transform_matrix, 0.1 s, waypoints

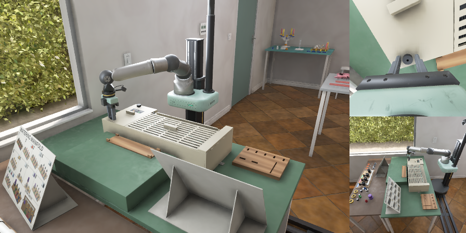R 673 -82 135, 0 0 -100, 30 95 0, 38. Base. Camera 1563 928 688, -76 -51 -40, -54 84 -2
matrix: -0.952 0.305 -0.001 0.673 0.305 0.952 0.001 -0.082 0.001 0.001 -1.000 0.135; gripper: 0.038
base: 0.000 0.000 0.000

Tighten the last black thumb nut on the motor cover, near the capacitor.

matrix: -0.992 0.126 -0.001 0.673 0.126 0.992 0.001 -0.082 0.001 0.001 -1.000 0.135
